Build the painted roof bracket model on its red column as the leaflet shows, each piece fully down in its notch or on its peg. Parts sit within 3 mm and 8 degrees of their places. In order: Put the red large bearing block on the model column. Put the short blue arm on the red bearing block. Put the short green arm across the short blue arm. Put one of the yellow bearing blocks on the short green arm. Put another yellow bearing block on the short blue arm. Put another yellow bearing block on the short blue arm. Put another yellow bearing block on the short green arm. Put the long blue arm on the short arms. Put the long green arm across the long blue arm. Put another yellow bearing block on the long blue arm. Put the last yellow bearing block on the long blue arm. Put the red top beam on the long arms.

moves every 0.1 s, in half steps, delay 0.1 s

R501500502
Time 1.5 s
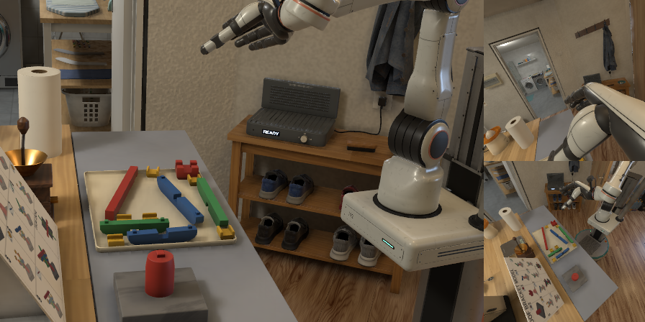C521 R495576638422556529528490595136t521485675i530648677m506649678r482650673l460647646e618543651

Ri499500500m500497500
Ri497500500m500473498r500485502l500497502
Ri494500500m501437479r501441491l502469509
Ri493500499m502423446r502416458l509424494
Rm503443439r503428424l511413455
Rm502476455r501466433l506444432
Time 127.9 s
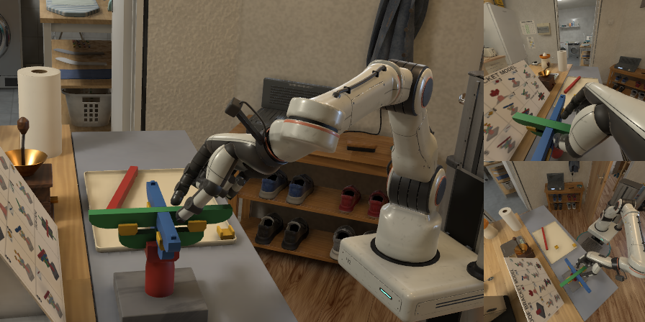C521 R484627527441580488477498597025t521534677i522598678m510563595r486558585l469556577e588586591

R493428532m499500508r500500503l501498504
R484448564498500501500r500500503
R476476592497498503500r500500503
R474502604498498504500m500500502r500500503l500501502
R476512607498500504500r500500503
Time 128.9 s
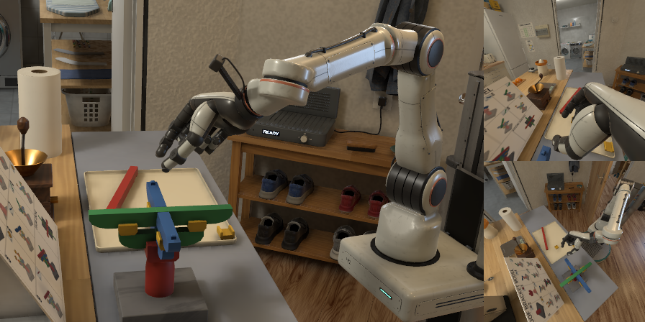C521 R473622570437576484475499597028t521532677i522601678m509562605r486557594l470555584e598572618

R477550599
R482558592498500501500
R482564587500500503500
R484572577
R487582567
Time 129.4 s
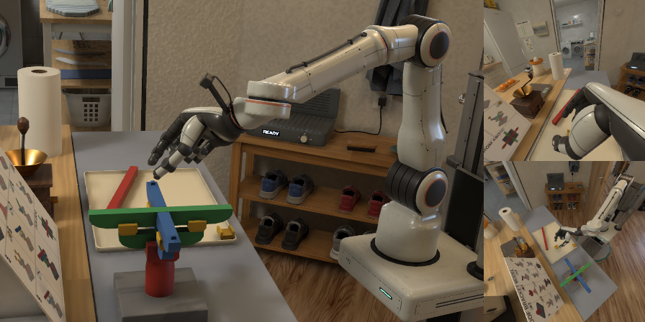C521 R466640596435574482473500596028t521532677i522601678m509562605r486557594l470556584e604569629

R490590553500502500500
R495588534
R499572517
R501550507
R503528503500500500500
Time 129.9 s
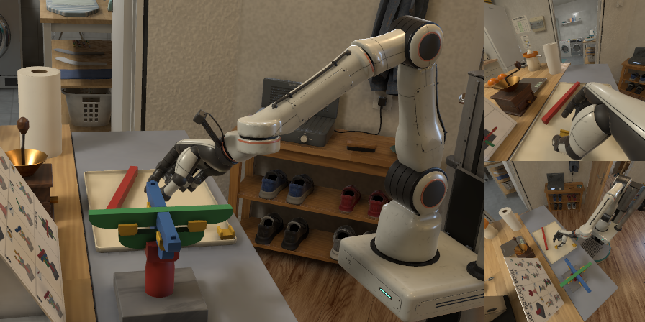C521 R464660604435574483474500597028t521532677i522601678m509562605r486557594l470556584e599570627

hold
hold
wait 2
R502500499
hold
hold
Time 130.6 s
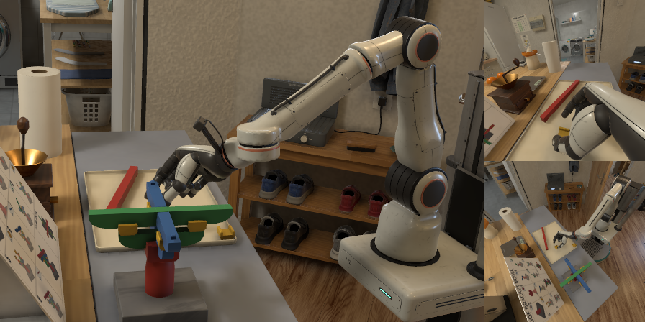C521 R464661604435574482474500597028t521532677i522601678m509562605r486557594l470556584e598570627

hold
R501514502
R501528502
R501534502
R501530502
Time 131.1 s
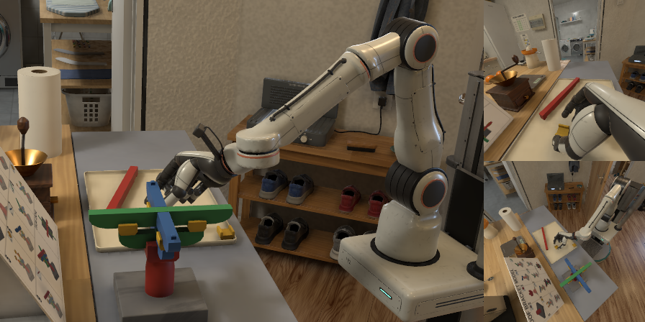C521 R464665604435574483474500596028t521532677i522601678m509562605r486557594l470556584e597571626

R501526502
R501518502
R503510503
hold
hold
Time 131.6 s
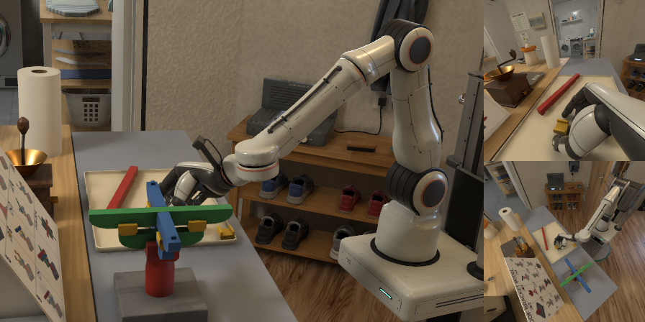C521 R464671604435574482474500597028t521532677i522601678m509562605r486557594l470556584e594572625

hold
Rt500506500i499493499
Rt500511500i500488500
Rt500512500i500487500
Rt500501500i500498500
Rt500504499i500495498m500500498r500500498l500500499
Rt501508498i501492497m500499495r500500496l500500496
